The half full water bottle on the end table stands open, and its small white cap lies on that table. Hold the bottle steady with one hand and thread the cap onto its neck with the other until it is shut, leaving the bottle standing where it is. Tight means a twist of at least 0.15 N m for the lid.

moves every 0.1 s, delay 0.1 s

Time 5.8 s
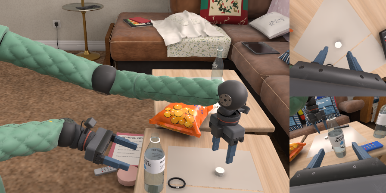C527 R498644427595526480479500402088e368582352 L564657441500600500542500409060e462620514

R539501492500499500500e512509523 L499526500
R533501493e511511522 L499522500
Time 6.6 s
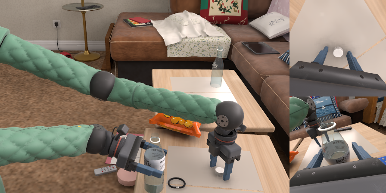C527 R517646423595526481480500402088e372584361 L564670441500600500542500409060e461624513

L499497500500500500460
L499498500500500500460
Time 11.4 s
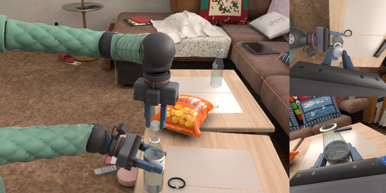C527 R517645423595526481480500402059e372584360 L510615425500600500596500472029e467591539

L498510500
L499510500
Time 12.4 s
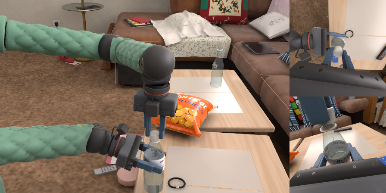C527 R517646423595526481480500402059e372584361 L510623424500600500596500472029e466594540

L499500500500513499500
L499500500500528499500
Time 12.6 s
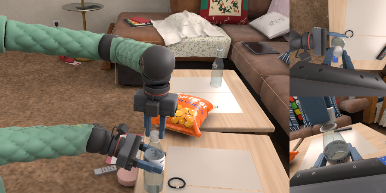C527 R517646423595526481480500402059e372584361 L510623424500600500594500466029e466594540

L500500500500543499500
L500500500500552499500e501496499
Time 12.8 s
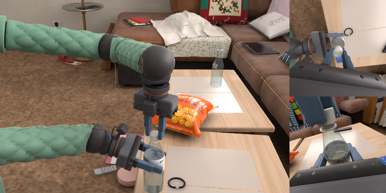C527 R517646423595526481480500402059e372584361 L510623424500600500580500440029e466594540

L500500500499556499500
L500500500499558499500
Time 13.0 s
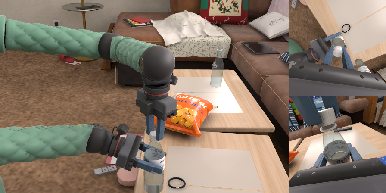C527 R517646423595526481480500402059e372584361 L510623424500600500551500414029e466592540

L500500500500558499500
L500500499500559499500
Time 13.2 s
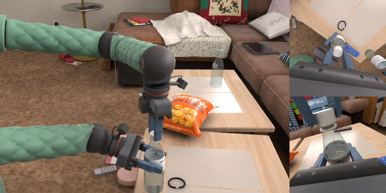C527 R517646423595526481480500402059e372584361 L510623425500600500512500401029e466592540

L500500499500557499500e501497498
L500500499499559499500
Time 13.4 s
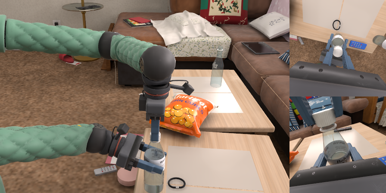C527 R517646423595526481480500402059e372584361 L510623424500600500471500404029e466591540

L500500499499558500500
R498497501500500499500 L499500499500558499500
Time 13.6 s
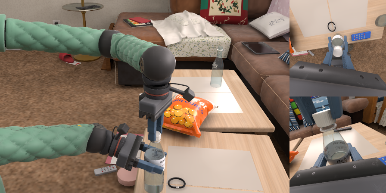C527 R517646423594527481480500402059e372584361 L510623424500600500435500424029e467590540

L499500499499558499500
L499500499499559500500e501499497
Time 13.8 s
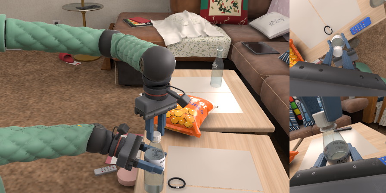C527 R517646423594526481480500402059e372584361 L510623424500600500410500456029e467590541

R498497501 L499500499500558500500
L498500498500558499500
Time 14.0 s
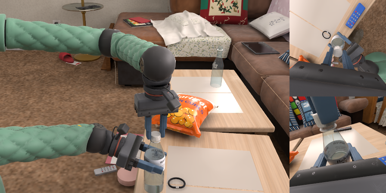C527 R517646423594527481480500402059e372584361 L510623424500600500400500496029e467589541

L498499499499558500500
L498499499499559500500e501499497
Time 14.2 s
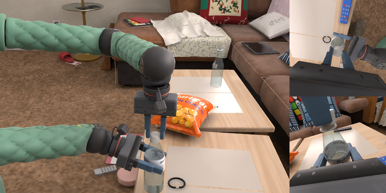C527 R517646423595526481480500402059e372584360 L510623424500600500407500536029e467588541

L498499499500558500500
L498499499500558500500
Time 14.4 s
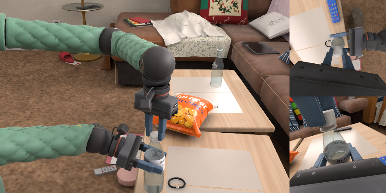C527 R517646423595526481480500402059e372584360 L510623424500600500429500570029e467587541

L498499499499558500500
L498499500499558500500e501499497
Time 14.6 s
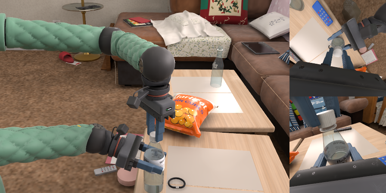C527 R517646423595526481480500402059e372585360 L510623424500600500463500593029e467587541

L498499500500553500500
L498499500500548500500
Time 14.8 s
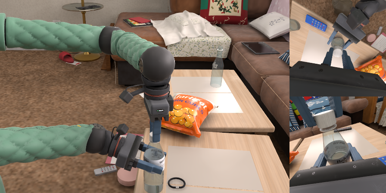C527 R517645423595526481480500402059e372585360 L510623424500600500500500600029e467586541

L498499500500543500500
L498499500499537500500
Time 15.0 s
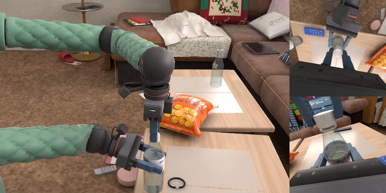C527 R517645423595526480479500402059e372585361 L510624424500600500531500595029e467586542

L499499500500531500500
L499499500500526500500e501498497
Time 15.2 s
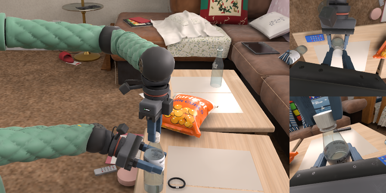C527 R517646423594526479478500402059e372585361 L509624424500600500551500586029e467586542

L499499500500515500500
hold
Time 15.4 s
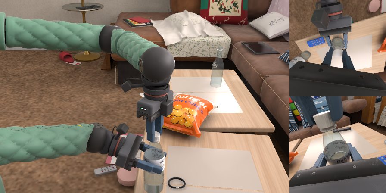C527 R517645423594526479478500402059e372585361 L509624424500600500560500580029e467585542

hold
hold
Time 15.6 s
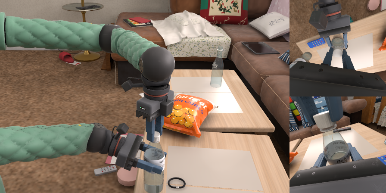C527 R517646423594526479478500402059e372585361 L510624425500600500560500580029e467585542

R499497501500498500529 L499499499499502499525
hold
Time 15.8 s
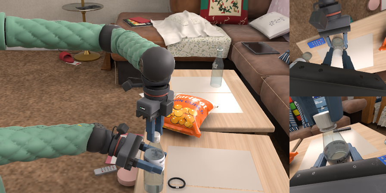C527 R517646423594526479478500402059e372585361 L510624424500600500560500580029e467585542

L498499499500502500500
hold
